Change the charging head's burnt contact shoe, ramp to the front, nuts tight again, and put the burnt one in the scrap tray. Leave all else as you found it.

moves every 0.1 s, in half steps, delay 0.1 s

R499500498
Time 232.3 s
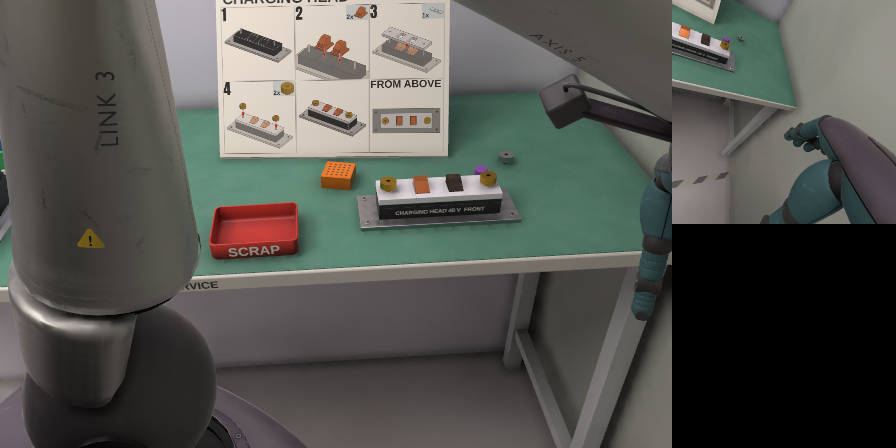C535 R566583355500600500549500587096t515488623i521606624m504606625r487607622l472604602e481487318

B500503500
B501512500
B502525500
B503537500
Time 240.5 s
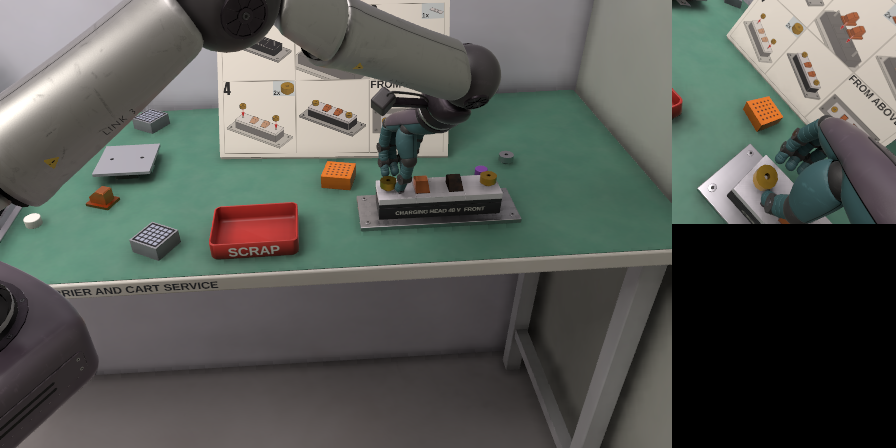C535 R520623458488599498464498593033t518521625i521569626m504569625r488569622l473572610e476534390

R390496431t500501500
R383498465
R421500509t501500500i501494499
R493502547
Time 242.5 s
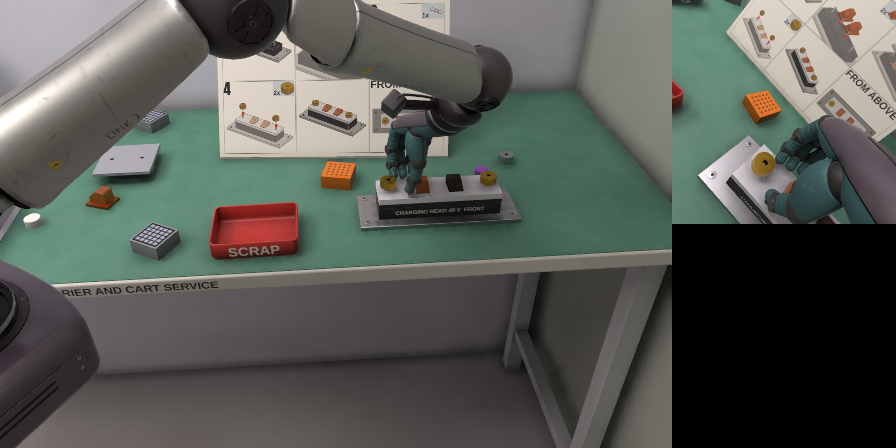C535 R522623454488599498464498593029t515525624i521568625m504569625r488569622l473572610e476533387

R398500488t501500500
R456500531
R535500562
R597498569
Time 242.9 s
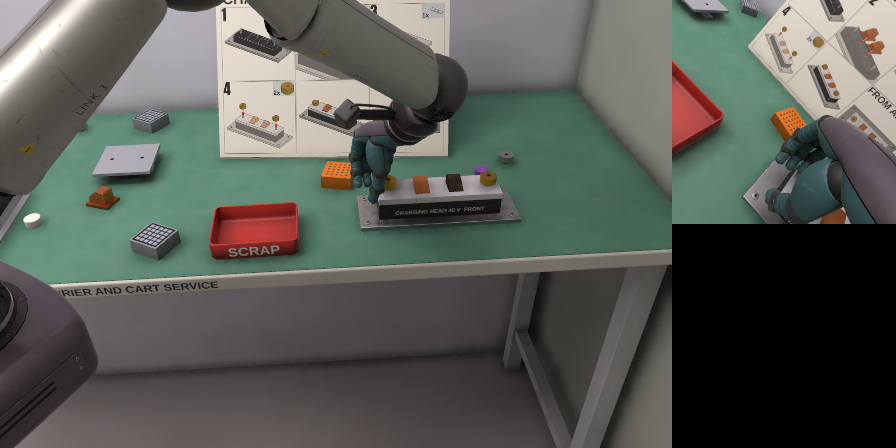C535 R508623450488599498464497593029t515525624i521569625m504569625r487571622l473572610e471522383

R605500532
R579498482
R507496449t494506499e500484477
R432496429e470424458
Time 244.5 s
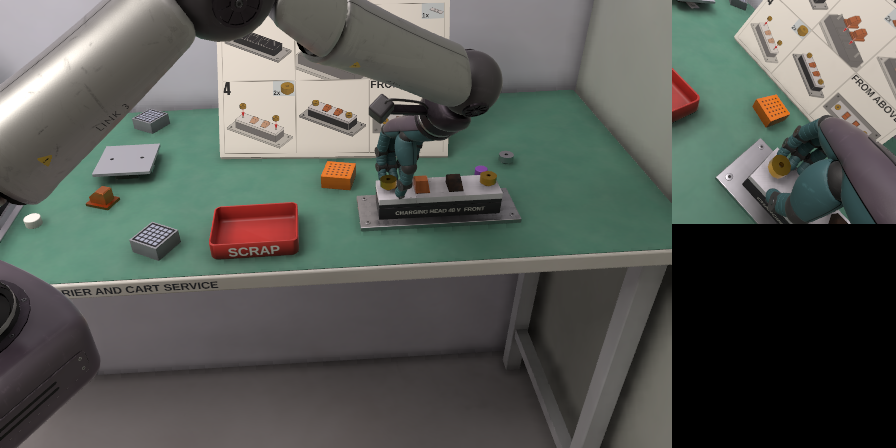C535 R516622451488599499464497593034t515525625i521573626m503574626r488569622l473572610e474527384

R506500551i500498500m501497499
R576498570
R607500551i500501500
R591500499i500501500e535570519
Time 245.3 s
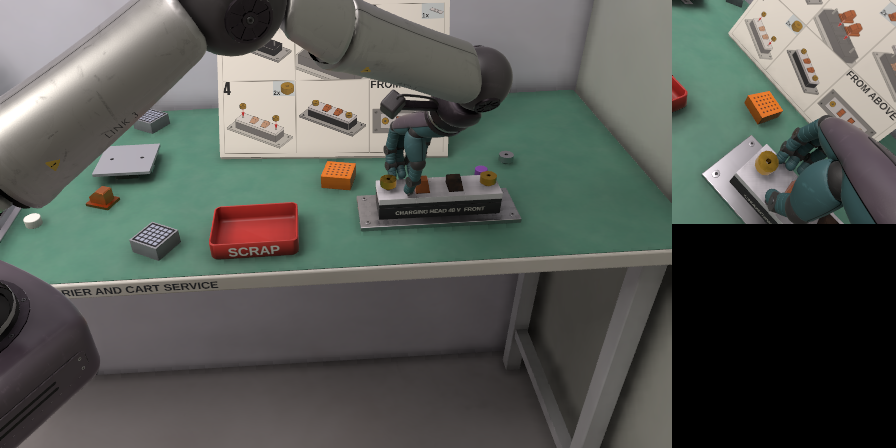C535 R522623455488599498464498593029t515524625i521569625m504569625r488569622l473572610e476532387

R415500505i500493499
R486500545i500498500
R560500568
R606500560i500501500
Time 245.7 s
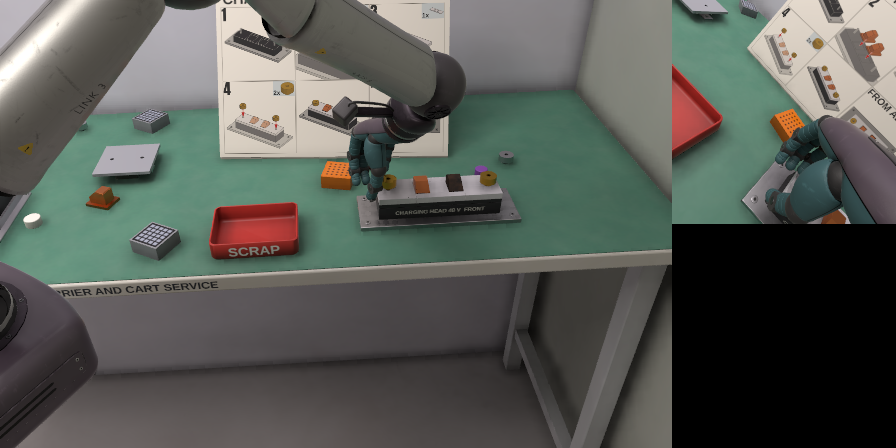C535 R508622452488599498464497593028t515525625i521568625m504569625r488570622l473572610e470522384

R598500514
R561496469
R483498440t497504499
R412496427e462410454
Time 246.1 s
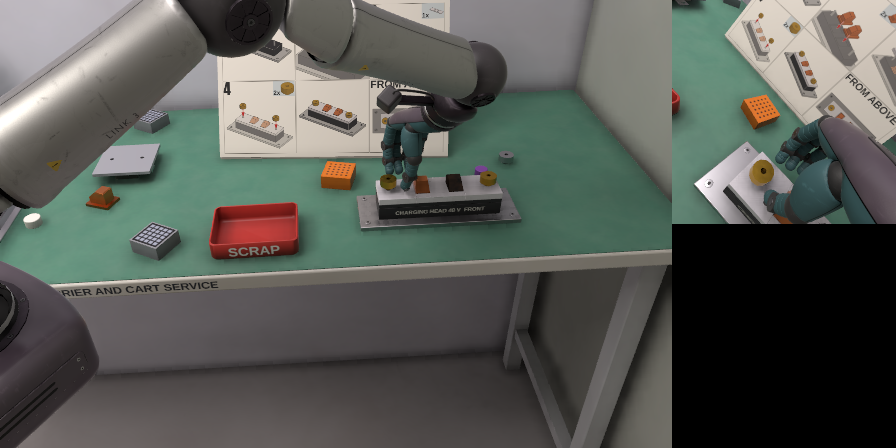C535 R521622458488599498464498593031t516523625i521569625m504569625r488569622l473572610e476534389

R380496450e449402463
R404500494i501492499e461442493
R466500536i500497500e489498523
R544500563i500499500e521556546
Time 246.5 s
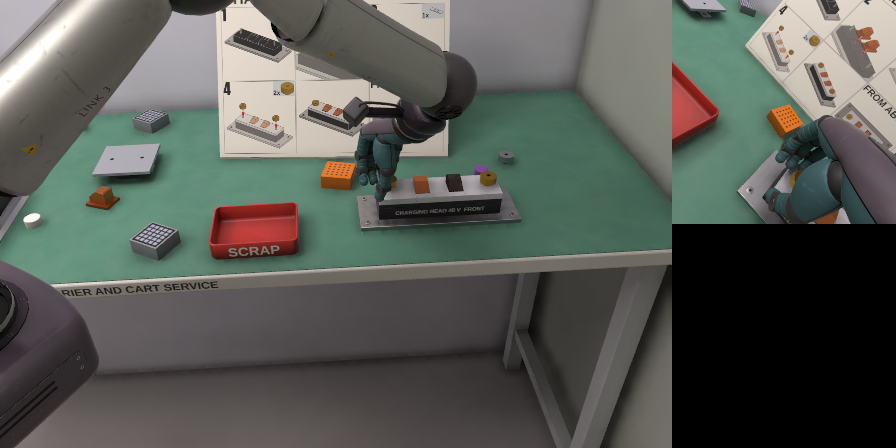C535 R509622449488599498464497593029t515525624i521569625m504570625r487572622l473572610e471522383

R600500566t500499500
R603500527
R571498479
R497500444t499504499
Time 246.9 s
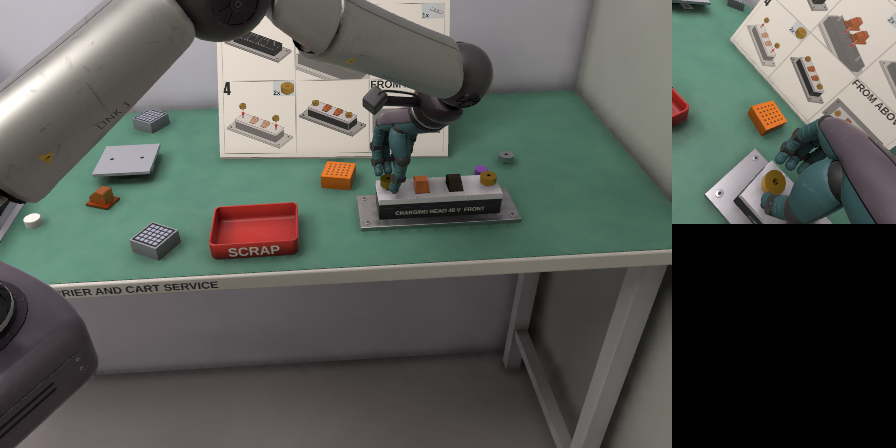C535 R519622458488599498464498593032t516521625i521568625m504569625r488569622l473572610e475532389

R426496429
R382496443t500501500
R398500483
R447502523m500494499
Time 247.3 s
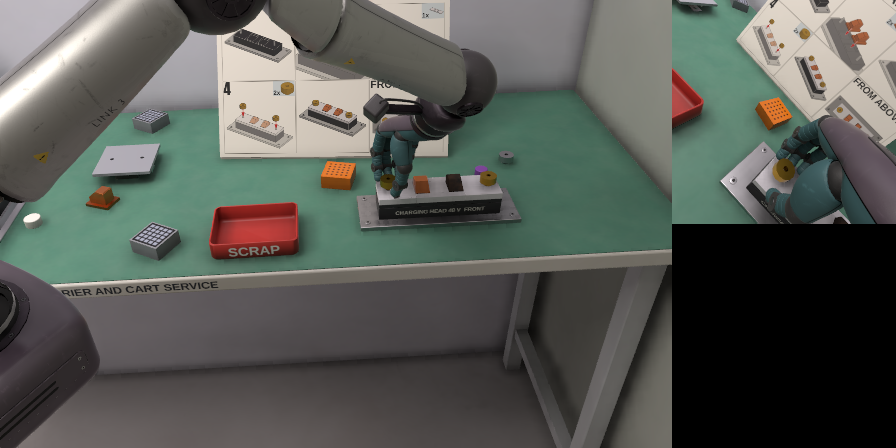C535 R514622451488599498464497593032t515525624i521571626m504574626r488570622l473572610e473525384

R514500540r500496499
R556500533r500499500
R558498513
hold
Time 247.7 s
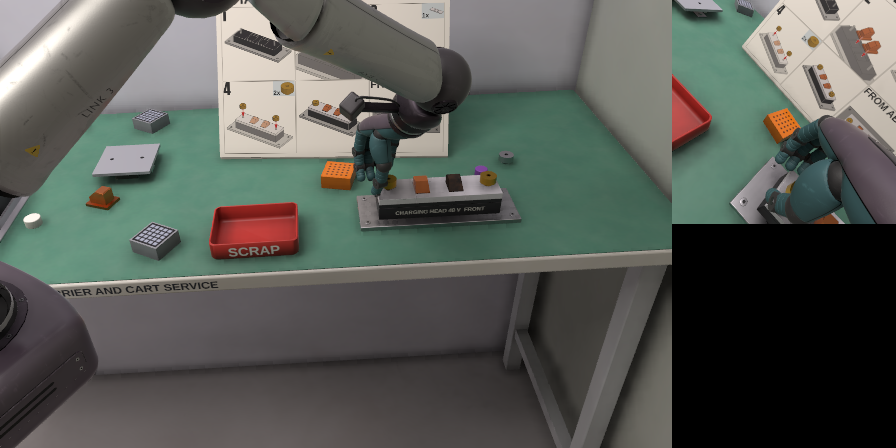C535 R511622454488599498464498593028t515525624i521568625m504569625r488569621l473572610e472525385

hold
hold
hold
Rt500501500i500499500m500499500r500498500l500499500
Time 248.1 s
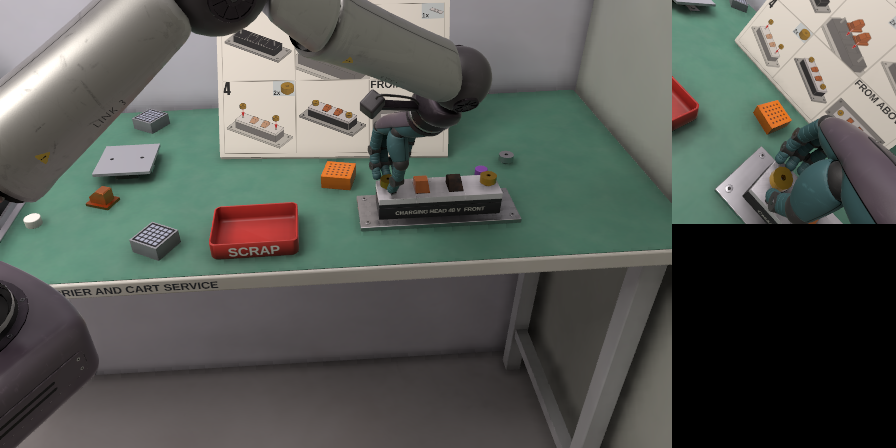C535 R516622454488599498464498593028t515525624i521568625m504568625r488569622l473572610e474528386

R498500501500498500500t500504500i500495500m500495500r500495500l500495500
R500498500500494500500r500495500
R500498500500488500500t500504500i500495500m500495500r500495500l500495500
R499498498500480500500t500504500i500495500m500495500r500495500l500494500
R497498499500472500500t500499500i500495500m500499500r500495500l500494500
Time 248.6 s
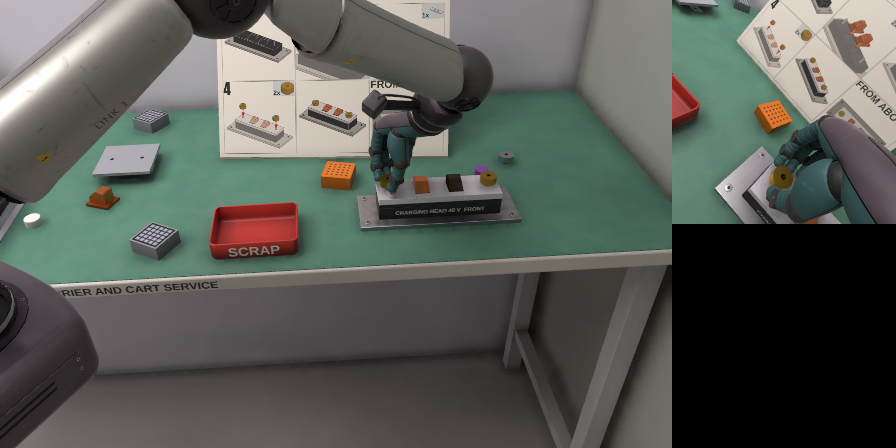C535 R516622454488599497461498592021t515528624i521564625m504564625r488564622l473567610e474529387

R497498499500466500500t500502500i500499500r500495500l500494500
R497498499500462500500t500508498i500498499m500498499
R499496498500462500500t501514496i500496498m500496498
R497490499500472500500t501511497
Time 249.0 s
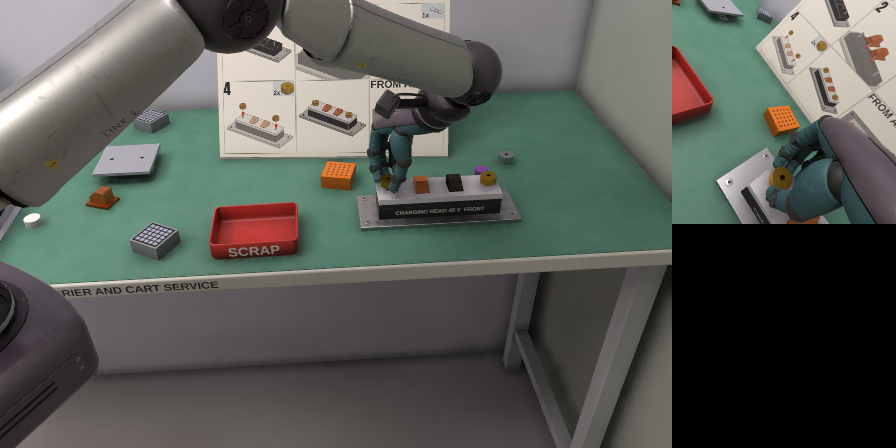C535 R516622454488599496447498585019t515528625i521562626m504563626r488558622l472559610e476534389

R498482501i500494498m500495498r500499500
R499464503500500500500t500509498
R500450506500516500500l500499500
R504452522500548500500i499495499e473446490
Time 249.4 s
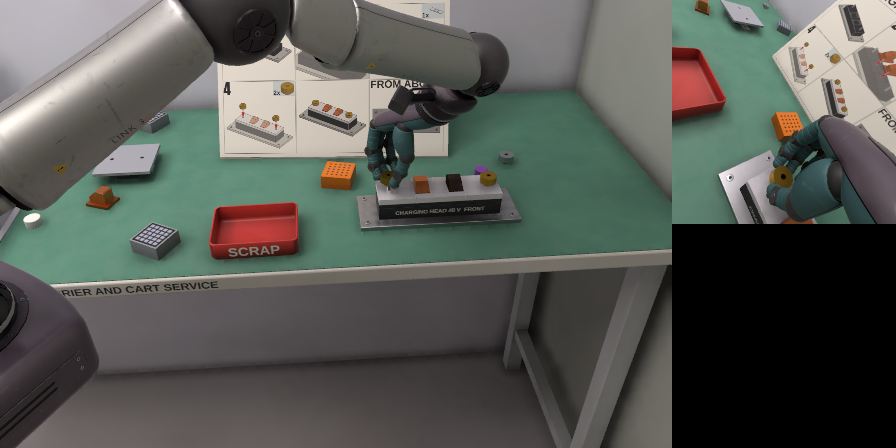C535 R516620454489599494437498578017t516530624i522561625m504563625r488557622l472559610e477536390

R507464536500580500500e462430488
R509478548500604500500e449420493
R510488552502616499500t500511497i500494498e441420500
R510492552502622499500t500513497i500493498
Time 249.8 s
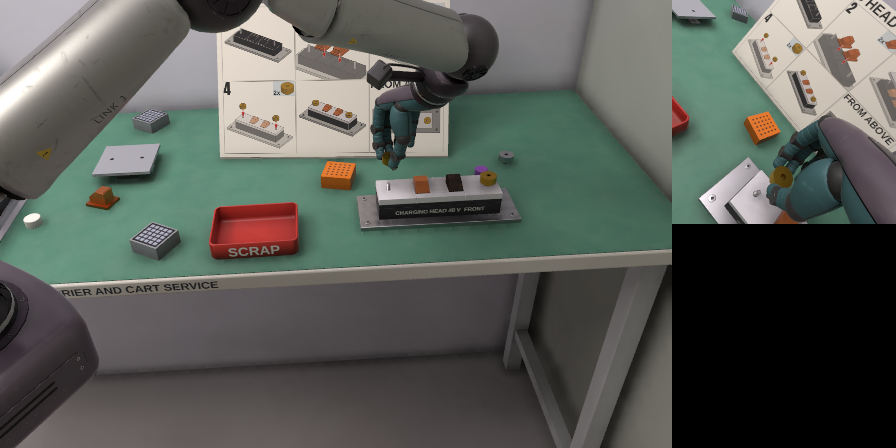C535 R517614459487599498466498594017t516530624i521561625m503563625r488556622l472558610e472527389

R511496554502626499500t500514496m501494499
R512498551500626500500i499493498m501494498
R510500552499626498500
R509502550499620498500
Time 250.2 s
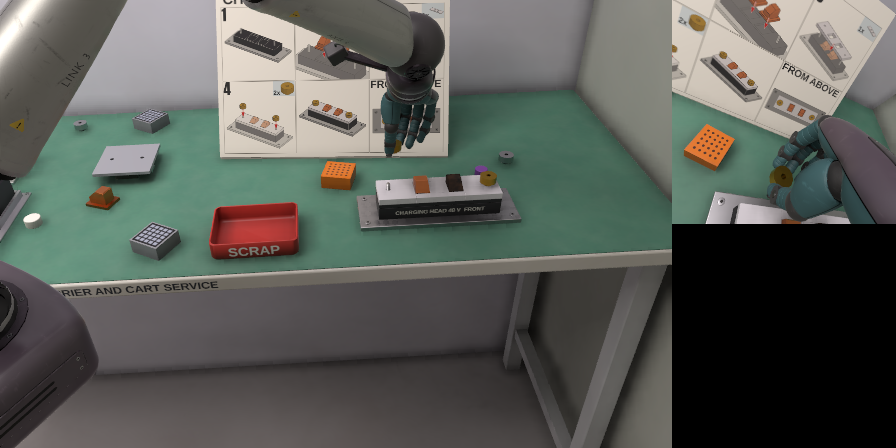C535 R519614468488599506531498595017t515531624i521561625m504563626r488556622l472558610e461516392

R509502550501614497500
R509522550501608496500
R509554550501602496500
R505578545500584494500
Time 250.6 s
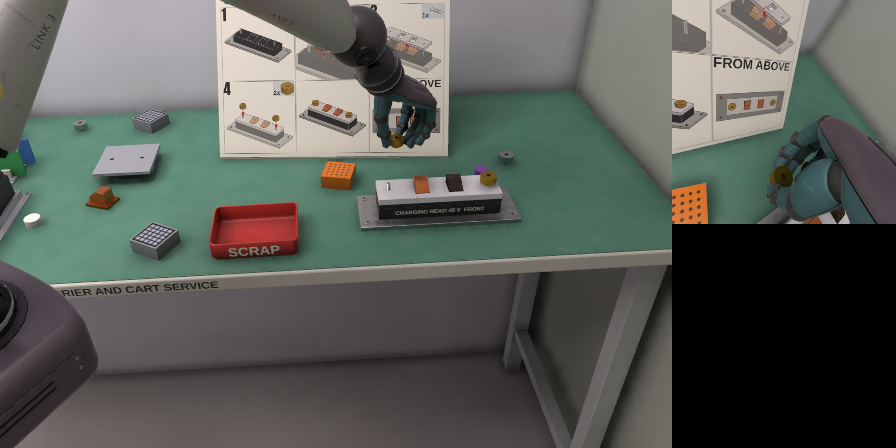C535 R521616476492599511581500559017t515531624i521561625m504563626r488556622l472558610e442516411

R503592533502556493500
R500584519501532496500
R500570506
R500546500
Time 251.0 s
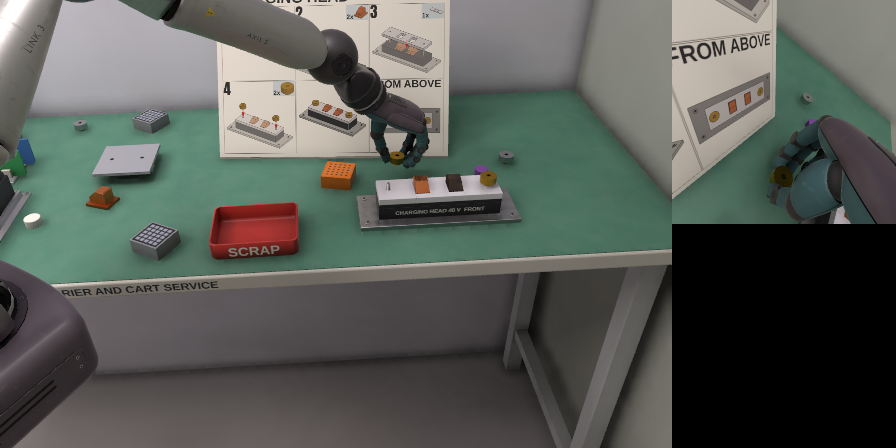C535 R522629482499599513597498525017t515531624i521561625m504563626r488556622l472558610e428534431

R499526498
R499510498499500498500
hold
hold
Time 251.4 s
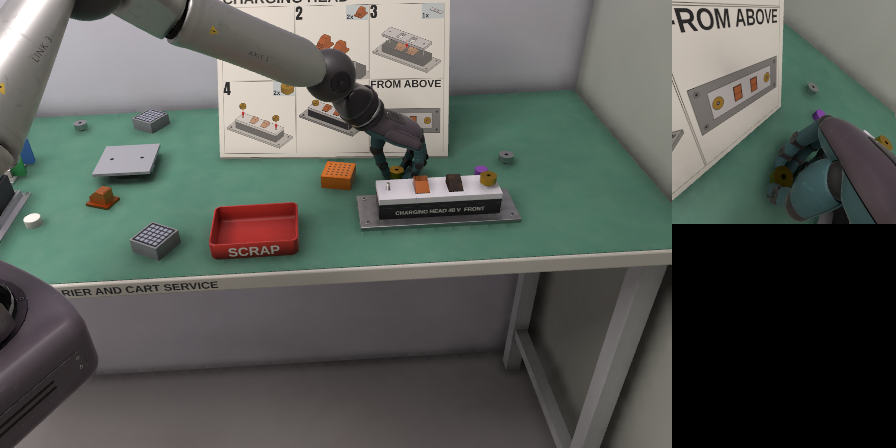C535 R522635482499599512597498523017t515531624i521561625m504563626r488556622l472558610e427539434

hold
hold
Rt500509497i500494498m500496498
R501500497500498500500t500503500i500498500m500499500
Rt500499500i500501500m500501500r500501500l500501500
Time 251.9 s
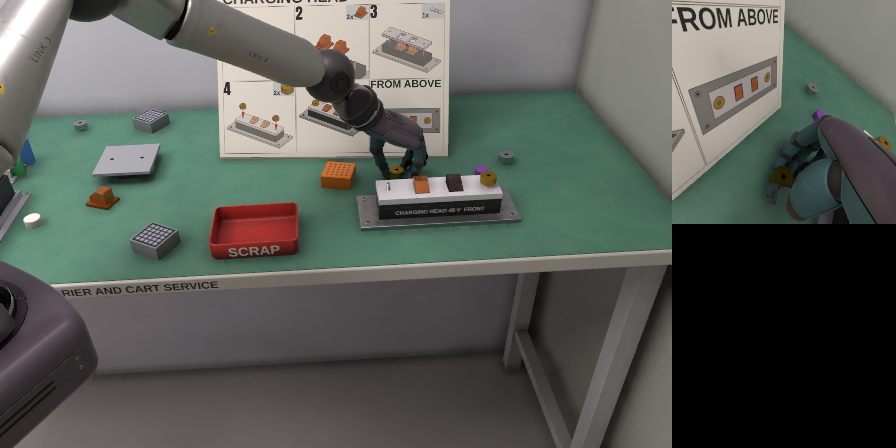C535 R522635482500599512597497523017t515530624i521561625m504563626r488556622l472558610e427539434

R501494497502500499500t500497500i500504500m500504500r500504500l500504500e498502501
R501476497t500495500i500507500m500506500r500507500l500507500e491494499
R502450495500502500500t500492500i500510500m500508500r500514500l499514500e486484497
R510416488500506500500t500495500i500507500m500505500e483468489
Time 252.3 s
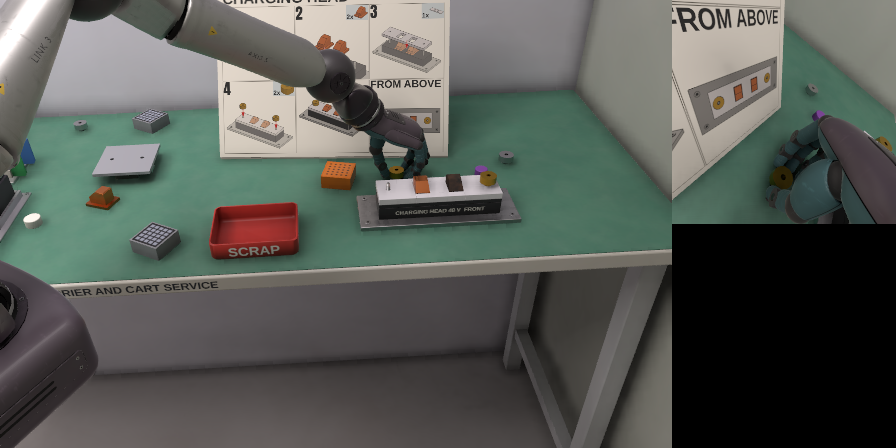C535 R522635482500599512597497523022t515528625i521564626m504566626r488559622l472560610e427539434

R525394474500510500500i500503500l500508499e486462486
R551396452501520502500e501472485
R574414429501528502500l501501500
R595444411500536500500
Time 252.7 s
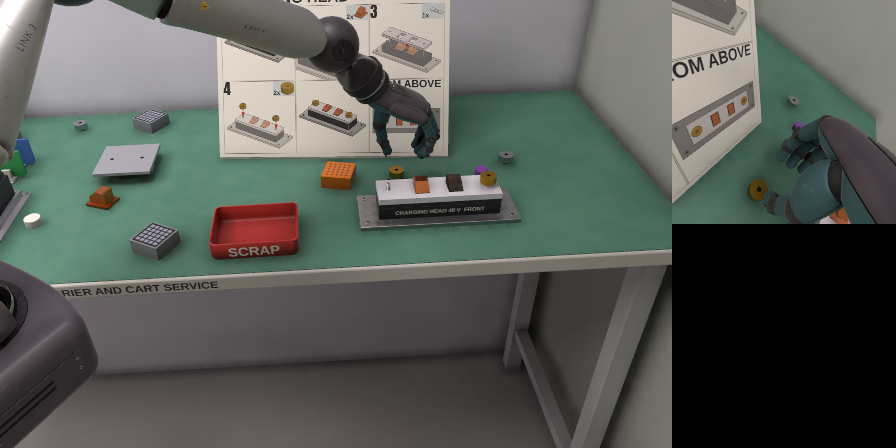C535 R525620479501599513598497519035t515522625i521572626m504572626r488571622l472573609e425533432

R607470402500542500500
R611492396500544500500
R610506399500542500500
R592526414500536500500
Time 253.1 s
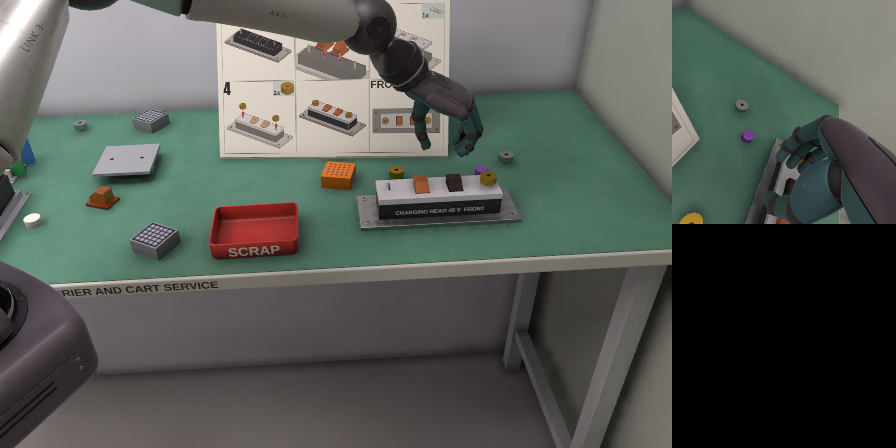C535 R541614465503599512600498498035t515522625i521572626m504572626r488572622l472574609e432536431

R569542433500528500500
R541550460
R520546478
R507532491
